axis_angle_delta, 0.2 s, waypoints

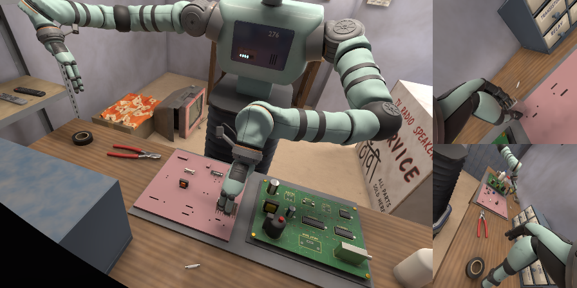R 399 -501 201, -1 0 -100, 50 86 0, 81, tips 13 -10 103, 18 89 104, 3 90 105. L 569 53 100, 0 0 -100, -100 -1 0, 9, tips 13 -27 105, 20 -49 106, 5 -49 105. Camera 888 86 525, -76 -18 -62, -32 94 11

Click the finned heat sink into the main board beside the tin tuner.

right position: 0.0 0.0 0.0; thumb: 0.0 0.0 0.0; middle: 0.0 0.0 0.0
left position: -0.4 4.3 3.1; rotation: 0.26 0.96 0.05 0.2; gripper: 0.0; thumb: 0.2 -1.4 -0.5; index: -0.1 0.7 -0.3; middle: 0.0 0.6 -0.3
